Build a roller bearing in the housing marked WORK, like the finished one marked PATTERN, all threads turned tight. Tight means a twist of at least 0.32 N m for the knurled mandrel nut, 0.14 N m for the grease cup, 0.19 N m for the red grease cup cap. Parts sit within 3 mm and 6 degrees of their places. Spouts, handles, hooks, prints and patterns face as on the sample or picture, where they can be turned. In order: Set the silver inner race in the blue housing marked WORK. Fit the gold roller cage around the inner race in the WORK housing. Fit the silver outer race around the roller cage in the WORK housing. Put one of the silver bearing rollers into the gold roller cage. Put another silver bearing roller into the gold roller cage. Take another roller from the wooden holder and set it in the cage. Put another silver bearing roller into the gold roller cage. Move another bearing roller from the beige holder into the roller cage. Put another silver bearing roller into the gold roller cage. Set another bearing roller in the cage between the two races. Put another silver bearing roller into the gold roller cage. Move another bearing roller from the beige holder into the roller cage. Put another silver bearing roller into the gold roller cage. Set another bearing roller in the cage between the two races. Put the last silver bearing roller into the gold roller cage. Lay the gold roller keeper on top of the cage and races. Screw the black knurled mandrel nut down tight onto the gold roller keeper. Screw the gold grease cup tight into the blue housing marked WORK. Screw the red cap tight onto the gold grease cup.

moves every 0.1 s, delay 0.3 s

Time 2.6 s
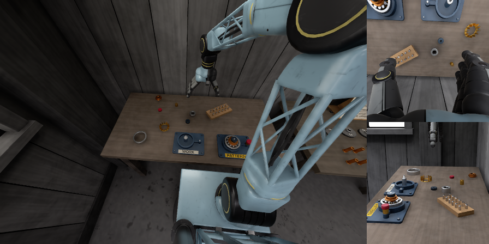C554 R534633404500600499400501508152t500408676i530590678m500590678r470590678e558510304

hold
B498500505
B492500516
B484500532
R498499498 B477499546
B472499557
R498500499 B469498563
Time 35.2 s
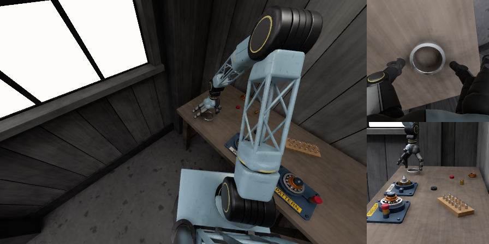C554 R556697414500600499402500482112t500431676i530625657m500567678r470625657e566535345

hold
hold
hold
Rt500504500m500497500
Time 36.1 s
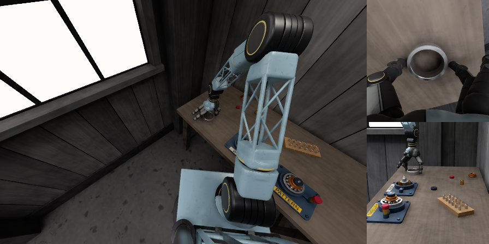C554 R556702414500600499402500482107t500433676i530625657m500564678r470625657e565538348

Rt500514500i500495505m500472497r500494505
Rt500527499i500493506m500455492r500493506
R501495500t500530498i500493506m500453490r500493506
R501487500t500534496i500492506m500450488r500492506
R504479495t500535496i500492506r500492506
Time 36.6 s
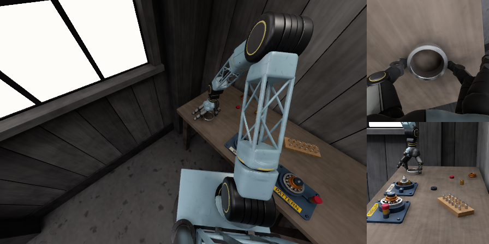C554 R556702414500600499402500482096t500438676i530624658m500557678r470624658e565538348

R510474487i500492506r500492506
R519473477500501500500i500492505r500492505
R528477467i500492505r500492505e509477470
R533482460499502500500i500493504r500493504e511478468
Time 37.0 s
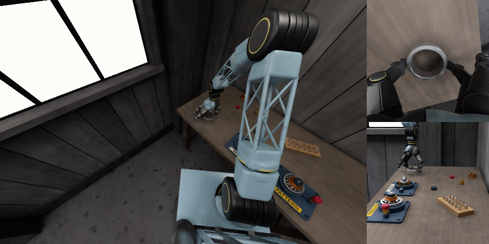C554 R557698413500600499402500482093t500438676i530614666m500555678r470614666e566535345

R534484458i500493504r500493504
R534484458500502500500
R534484458500502500500i500495502r500495502
R534484458499502500500
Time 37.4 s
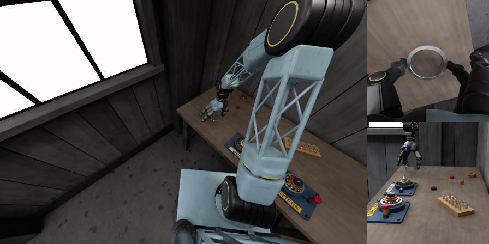C554 R567689400500600499401500483093t500438676i530605672m500555678r470605672e570525332

R535484458499502500500i500497501r500497501
R535484458i500496502r500496501
R534484458499502500500
R534485458
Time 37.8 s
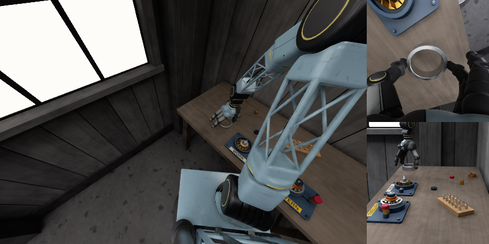C554 R582682382500600500401500486093t500438676i530598675m500555678r470598675e576517317

R535485458500502499500
R533490460500502499500
R529497464
R522507475499501500500
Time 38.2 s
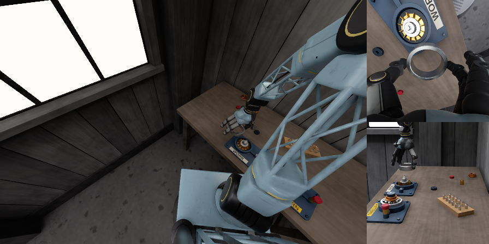C554 R597676364499600499401499488093t500438676i530595677m500555678r470594676e579511301

R512515487
R504514495
hold
hold
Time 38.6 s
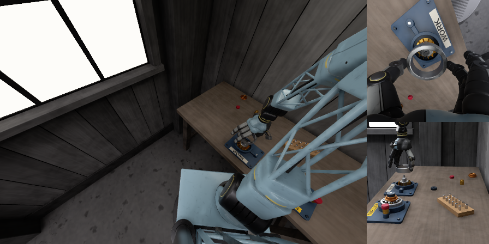C554 R609675349499600500400499490093t500438676i530594677m500555678r470594676e581509293

hold
R500500501
R499507500
R499515500
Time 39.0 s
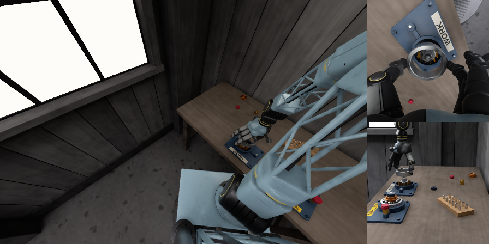C554 R610679348499600499400499491093t500438676i530594677m500555678r470594676e583510295

R499520500
R499520501
R499515500
R499510500
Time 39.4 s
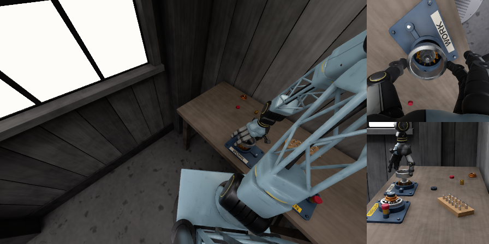C554 R610683348499600499400499491093t500438676i530594677m500555678r470594676e585512299

R500508499
R500509499
R500508500
R499506500
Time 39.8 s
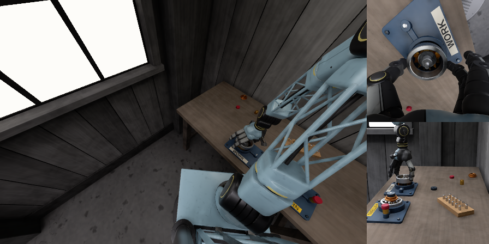C554 R609690348499600499400499491093t500438676i530594677m500555678r470594676e589515305

R499505500
R500507500t500526498m500462493
Rt500509500m500487499
R500500500t500499500m500500501
